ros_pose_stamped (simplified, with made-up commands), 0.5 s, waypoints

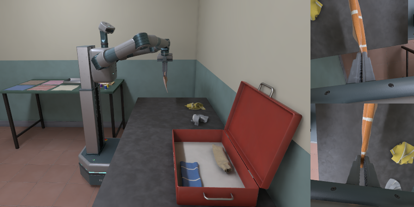R 591 -109 283, 0 1 -100, 100 -1 0, 10. L 593 101 283, -1 -2 -100, -100 1 1, 3. Base. Camera 609 -1922 625, -5 95 -31, 100 5 -1
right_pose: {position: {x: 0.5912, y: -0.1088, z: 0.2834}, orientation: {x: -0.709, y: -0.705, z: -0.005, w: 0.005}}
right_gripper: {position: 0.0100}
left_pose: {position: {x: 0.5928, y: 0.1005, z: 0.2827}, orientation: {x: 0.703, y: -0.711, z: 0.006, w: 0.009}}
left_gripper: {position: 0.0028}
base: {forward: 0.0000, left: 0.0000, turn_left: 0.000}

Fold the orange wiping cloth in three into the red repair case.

right_pose: {position: {x: 0.5925, y: -0.1097, z: 0.2845}, orientation: {x: -0.709, y: -0.705, z: -0.006, w: 0.004}}
right_gripper: {position: 0.0058}
left_pose: {position: {x: 0.5936, y: 0.1010, z: 0.2835}, orientation: {x: 0.703, y: -0.711, z: 0.006, w: 0.007}}
left_gripper: {position: 0.0000}
base: {forward: 0.0000, left: 0.0001, turn_left: 0.000}
